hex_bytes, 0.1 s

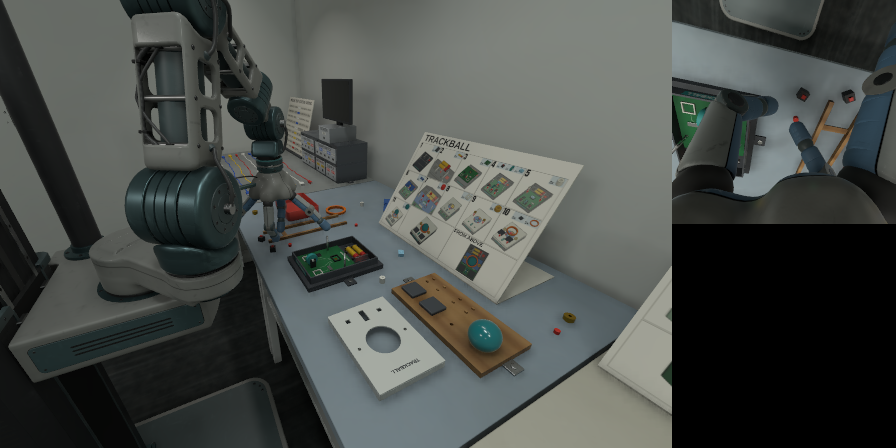R -155 353 677, 0 100 0, 9 0 100, 26, tips 0 -23 158, 124 0 138, 0 23 158, -124 0 138. Base. Camera 1224, -1 45 90, 100 2 0

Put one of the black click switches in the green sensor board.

82781F8118007FF79AD6A800800800800800800800800800800800800800800800
